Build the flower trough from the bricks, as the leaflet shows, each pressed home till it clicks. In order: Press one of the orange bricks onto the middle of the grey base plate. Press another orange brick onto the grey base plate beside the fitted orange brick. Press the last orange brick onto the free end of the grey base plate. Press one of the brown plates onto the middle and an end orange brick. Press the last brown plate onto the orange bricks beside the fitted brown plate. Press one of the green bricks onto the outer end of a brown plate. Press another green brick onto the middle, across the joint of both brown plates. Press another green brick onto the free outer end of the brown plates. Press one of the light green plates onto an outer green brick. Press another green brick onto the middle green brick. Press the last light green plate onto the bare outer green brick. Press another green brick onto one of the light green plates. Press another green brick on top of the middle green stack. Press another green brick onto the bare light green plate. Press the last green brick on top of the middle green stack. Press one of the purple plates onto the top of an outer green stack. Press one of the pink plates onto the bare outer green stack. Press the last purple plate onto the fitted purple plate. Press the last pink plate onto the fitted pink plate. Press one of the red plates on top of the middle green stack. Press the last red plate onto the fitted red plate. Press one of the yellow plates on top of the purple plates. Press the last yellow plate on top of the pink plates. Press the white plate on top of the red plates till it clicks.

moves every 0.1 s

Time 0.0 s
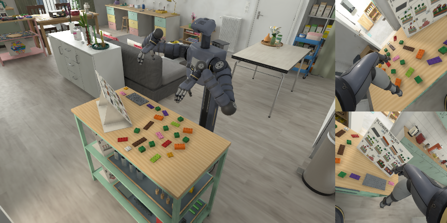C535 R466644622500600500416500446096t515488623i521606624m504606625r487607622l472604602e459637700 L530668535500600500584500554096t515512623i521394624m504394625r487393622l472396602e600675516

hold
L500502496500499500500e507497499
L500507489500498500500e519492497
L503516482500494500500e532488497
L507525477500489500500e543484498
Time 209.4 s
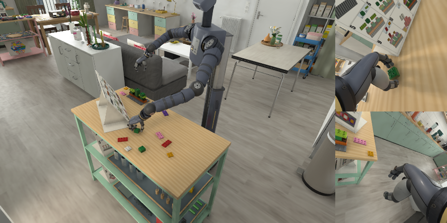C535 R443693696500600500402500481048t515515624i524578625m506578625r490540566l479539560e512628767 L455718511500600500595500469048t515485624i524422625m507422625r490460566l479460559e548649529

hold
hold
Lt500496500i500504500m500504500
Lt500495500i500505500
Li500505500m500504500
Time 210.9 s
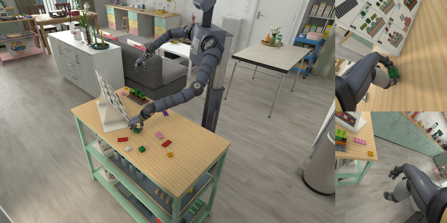C535 R443693697500600500402500481048t515515624i524578625m506578625r490540566l479539560e512628767 L455718511500600500595500469027t515476624i524434625m506434625r490460565l479460559e548649529

L500498500t502475492r500500497l501500497
L500492500i498514496m500511496r500500497
L500483501l501500498
L499473507499499500500r500500497l500500498
L498466516500497500500
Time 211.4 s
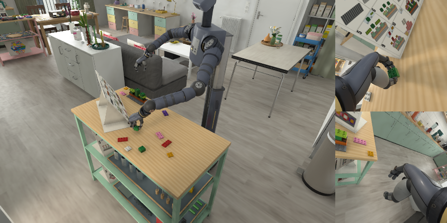C535 R443693696501600500402501481048t515515624i524578625m506578625r490540566l479539560e512628767 L455711512500600500595500470026t515475624i524434626m507434625r490460561l479460555e551646526

L496466528500495500500r500499497l500500498e512488487
L493469538500493500500e508488490
L491474544500492500500r500499498l500499498e502494496
L490478546501491500500
L490483549501490500500
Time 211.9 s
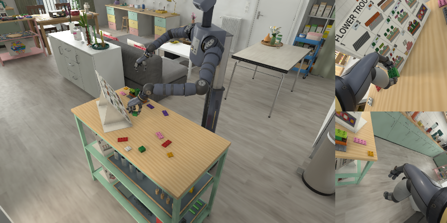C535 R443693697500600500402500481048t515515624i524578625m506578625r490540566l479539560e512628767 L452696530500600499598500481026t515475624i524434626m507434625r490459557l479460552e553642522

L490484549500489500500r500499499l500499499
L490486550500489500500
L490488550501488500500
L489490550501487500500r499499499
L489491550500486500500
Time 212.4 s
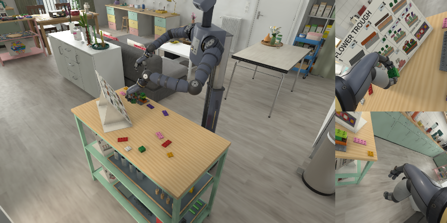C535 R443693696500600500402500481048t515515624i524578625m506578625r490540566l479539560e512628767 L445688559500600500600500504026t515475624i524434626m507434625r490458556l478458551e544647530

L489493550500485500500
L489494551500484500500
L489496551500484499500e468507538
L490499551500483499500e468504541
L490500551499483500500
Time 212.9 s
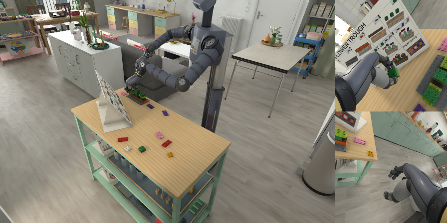C535 R443693697500600500402500481048t515515624i524578625m506578625r490540566l479539560e512628767 L439686583500600500595499530026t515475624i524434626m507434625r490458556l478458551e527652548

L491503551499483500500
L492505551500483500500
L493508551500483500500
L494512551500484500500e482496554
L496516548500485500500e483489549
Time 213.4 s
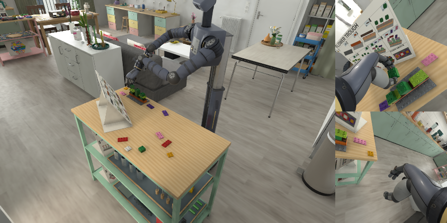C535 R443693697500600500402500481048t515515624i524578625m506578625r490540566l479539560e512628767 L434689611501600500581499559026t515475624i524434626m507434625r490458556l478458551e514652577

L497520539499488500500e486484538
L498523528499492500500e489486529
L498520514500496501500e494491515
L499515504e496494504
L500509500501500500500e498497499
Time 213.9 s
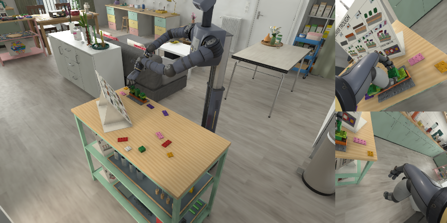C535 R443693697500600500402500481048t515515624i524578625m506578625r490540566l479539560e512628767 L432699627500600499570501572026t515475624i524435626m507434625r490458556l478458551e509646590

L501503499
hold
hold
L501501501500498502500
L501503501501496503500e500500500
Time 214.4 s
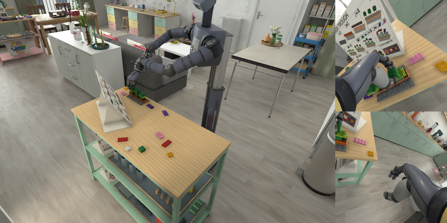C535 R443693697500600500402500481048t515515624i524578625m506578625r490540566l479539560e512628767 L432701627499600500569501572026t515475624i524435626m507434625r490458556l478458551e509646589

L501502501501497502500
L500500499
hold
hold
L501501500
L501502499t504476493r500499500e498496498
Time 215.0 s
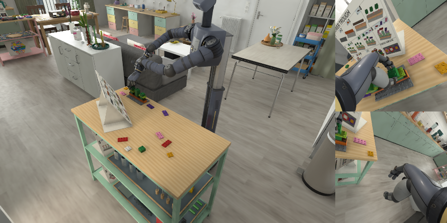C535 R443693697500600500402500481048t515515624i524578625m506578625r490540566l479539560e512628767 L432702627497600501567501574026t515475624i524435626m507434625r490458556l478458551e509646589

L501503499e497494497
L500502499e498495498
Le498497499
L501501500
L500501500e497495500
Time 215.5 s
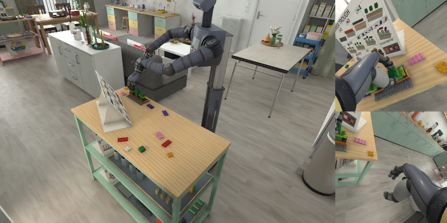C535 R443693697500600500402500481048t515515624i524578625m506578625r490540566l479539560e512628767 L433702627497600500567502574026t516475624i524435626m507434625r490457556l478458551e508644588

L499502500e497494500
Le499497500
hold
L500502500
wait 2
L501505500t504465486i497519493m499516493
L501509500t505460483i497522492m499518492
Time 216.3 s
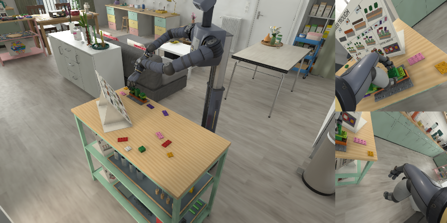C535 R443693697500600500402500481048t515515624i524578625m506578625r490540566l479539560e512628767 L432703627497600501567502574025t515475624i524435625m507434625r490457556l478458551e507643588

L502513500t505459482i497523491m498519492
L502516501m498519492
L502517501
L503520501
hold
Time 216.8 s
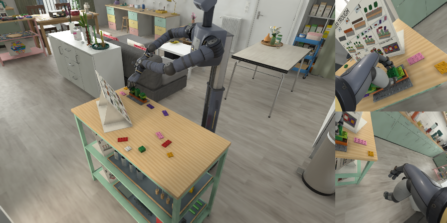C535 R444693697500600500402500481048t515515624i524578625m506578625r490540566l479539560e512628767 L432704627496600500567503574025t515474624i524435625m505434624r490457556l478458551e508643589

hold
L502515500500500498500
L502510500
L501506499
L501502499
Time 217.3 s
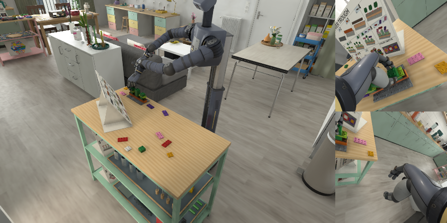C535 R444693697500600500402500481048t515515624i524578625m506578625r490540566l479539560e512628767 L432704627496600500567502574025t515475624i524435625m505434624r490457556l478458551e508643588

L501501499
hold
L501502500
hold
Lt504468488i498517494m500515494
Lt501489498i499506499m500505499
L501500500t500501500i500499500m500499500
L501496500t500502500i500498500m499498500e497494498
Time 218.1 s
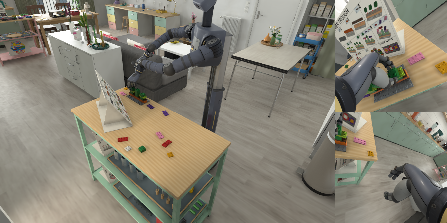C535 R443693697500600500402500481048t515515624i524578625m506578625r490540566l479539560e512628767 L432703627497600500567502574028t515476625i524434626m506433625r490457556l478458551e507643588

L500491499t500502500i500497500m500497500e495489495
L501482494t500503500i500496500m500496500e494486487
L504477485t500510499i500489500m500489500r500502503l500501504e495487478
L507478470500502499500t500508500m500492500r500503504l500501503
L509484456500504499500t501504500m501495500r500502506l501502506
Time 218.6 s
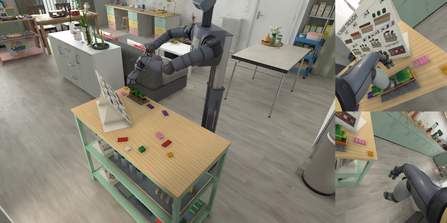C535 R443693697500600500402500481048t515515624i524578625m506578625r490540566l479539560e512628767 L434695623497600500567502574044t514484624i524425626m505424625r490458558l478459553e506637578

L511491448500505499500r500501503l501500503
L512495447500505499500r500500502l500500503
L511498447500505500500t500499500r500500502l500500502
L510499447500505500500
L510501448500505499500r500500502
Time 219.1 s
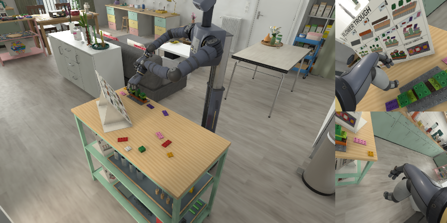C535 R443693696500600500402500481048t515515624i524578625m506578625r490540566l479539560e512628767 L440692595497600500574502567048t515485624i524421626m506422625r490460563l478460558e517637550

L510502448500506499500r500500502l501500501
L509503447500506500500r500500502e528492461
L509504446500505500500l501501501e529490464
L509504447500505500500e529491468
L510505448500505500500e529492472
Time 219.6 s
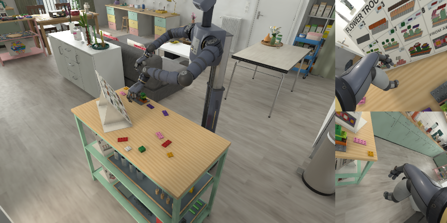C535 R443693696500600500402500481048t515515624i524578625m506578625r490540566l479539560e512628767 L446693563498600500581501559048t515485624i524421626m506422625r490460566l479461560e532633530

L509506448500505500500
L509506447500504500500
L509506447500503500500
L509506447499503500500
L510507448e520491487
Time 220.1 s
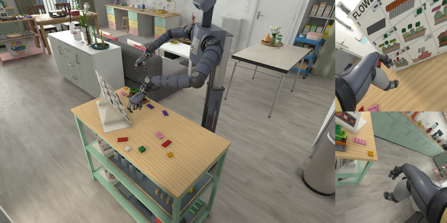C535 R443693696500600500402500481048t515515624i524578625m506578625r490540566l479539560e512628767 L452697535499600500585501552048t515485624i524421626m506422625r490460566l479461560e547630519

L510507447500501500500
L510507447
L511508448500499499500
L510508448500498500500
L511508448500497500500
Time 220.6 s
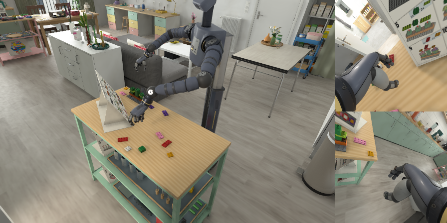C535 R443693696500600500402500481048t515515624i524578625m506578625r490540566l479539560e512628767 L458701507499600500585500553048t515485624i524421626m506422625r490460566l479461560e556627515

L512508448500495500500
L512508449500494500500e501498499
L512509449499493500500
L513509450499493500500
L512509456500494500500
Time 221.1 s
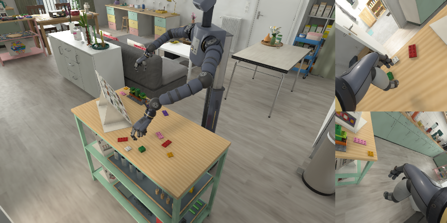C535 R443693696500600500402500481048t515515624i524578625m506578625r490540566l479539560e512628767 L465706479500600500579500562048t515485624i524421626m506422625r490460566l479461560e556628515

L510508464500496500500
L506509478
L503511491499499500500
L501507498
L500502500
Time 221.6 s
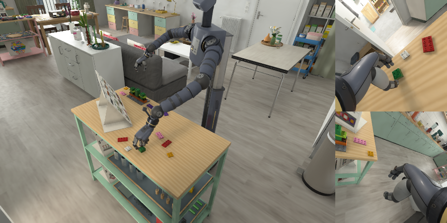C535 R443693696500600500402500481048t515515624i524578625m506578625r490540566l479539560e512628767 L468710469500600500576500565048t515485624i524421626m506422625r490460566l479461560e553631517

hold
L500500500
L500501500
L499505500
L499510500
L499513500
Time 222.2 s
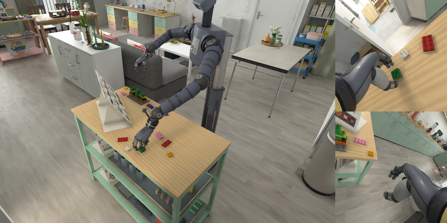C535 R443693697500600500402500481048t515515624i524578625m506578625r490540566l479539560e512628767 L468713468500600500576500565048t515485624i524421626m506422625r490460566l479461560e552632518

L500514500500501500500
L500511500
L500508501
hold
hold
